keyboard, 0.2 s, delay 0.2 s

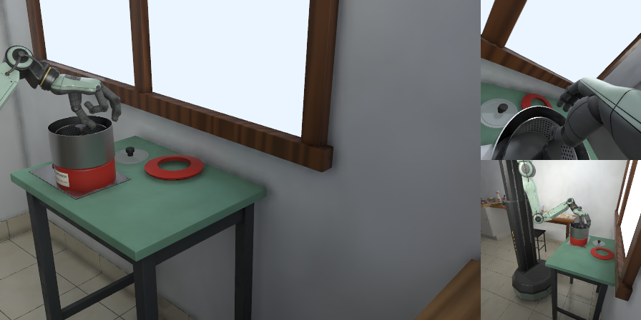R -387 482 1421, 35 94 6, 92 -35 18, 47, tips 21 27 148, 30 93 150, 8 94 150, -13 49 79. Base. Camera 665, 1 39 92, 100 -1 0

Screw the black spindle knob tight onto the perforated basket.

> a12 s7 z7 thumb 1 -8 1
